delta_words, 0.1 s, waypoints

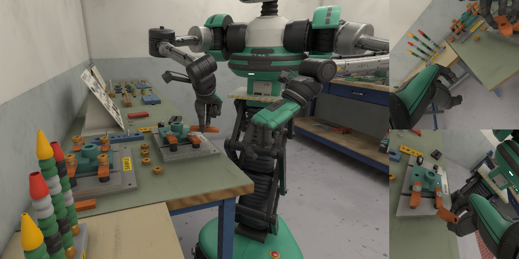R 27 250 734, 0 100 1, 24 -1 97, 21, tips 15 28 124, 24 64 125, 6 65 124, -10 43 56, -22 42 51. L 167 250 538, 0 100 -1, 98 0 20, 38, tips 15 -20 124, 23 -73 125, 6 -73 125, -10 -40 66, -21 -39 59. Base. Camera 381, 0 33 94, 100 1 0

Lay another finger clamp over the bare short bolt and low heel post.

R near 1 cw 1 close 14t502516496i499490497m500493497r500499500l500500500 L down 1 near 1 tipaway 0 open 1t500500500i500500500m500500500r500500499l501500500 B502503482
